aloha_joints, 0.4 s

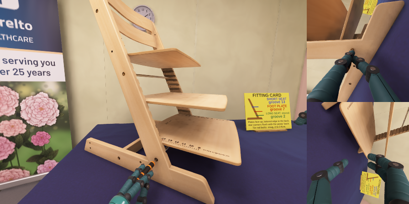R joints 33 104 -52 120 -1 -12 96, 491 -389 240, 83 25 -49, 47 15 87, 46, tips 0 -32 145, 12 31 147, -12 31 146. L joints 24 22 -48 83 83 24 -35, 532 20 70, 89 -46 4, -12 -31 -94, 1, tips 0 -8 147, 12 -16 157, -12 -37 157. Torso joints 484. Base. Head 0 9. Camera 200 1 361, 99 0 -15, 0 -100 0
[0.417, 0.378, -0.841, 1.444, 1.449, 0.427, -0.617, 0.01, 0.000, -0.008, 0.147, 0.012, -0.016, 0.157, -0.012, -0.037, 0.157, 0.570, 1.809, -0.901, 2.098, -0.012, -0.212, 1.675, 0.36, 0.000, -0.032, 0.145, 0.012, 0.031, 0.147, -0.012, 0.031, 0.146, 0.484, 0.000, 0.000, 0.000, -0.002, 0.150]

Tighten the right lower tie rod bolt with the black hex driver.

[0.435, 0.371, -0.833, 1.429, 1.457, 0.413, -0.640, 0.32, 0.000, 0.013, 0.148, 0.012, -0.037, 0.158, -0.012, -0.052, 0.153, 0.572, 1.808, -0.903, 2.097, -0.010, -0.212, 1.673, 0.37, 0.000, -0.032, 0.145, 0.012, 0.031, 0.147, -0.012, 0.031, 0.147, 0.484, 0.000, 0.000, 0.000, -0.002, 0.150]
